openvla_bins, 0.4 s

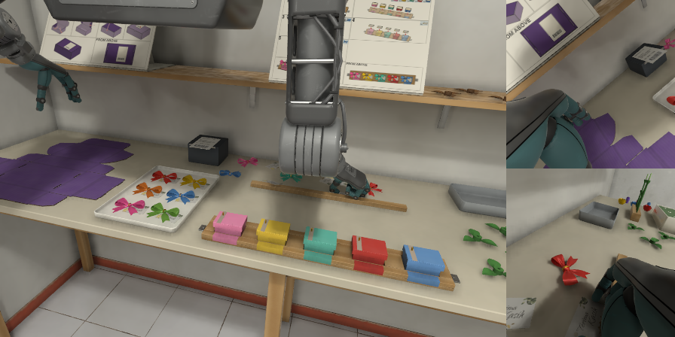R 297 82 987, 4 71 70, 96 16 -21, 32, tips 17 13 115, 16 77 115, 6 43 68, -10 40 60. L -554 -189 903, -4 91 42, -39 38 -84, 96, tips 15 12 123, 21 -106 124, 4 -106 125, -13 -107 122. Base. Camera 476, 5 -91 -41

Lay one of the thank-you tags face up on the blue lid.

130 118 132 128 128 128 46 128 129 127 128 128 126 128 128 126 128 129 127 128 128 128 128 128 128 255 128 128 128 128 128 128 128 128 128 128 128 128 128 128 128
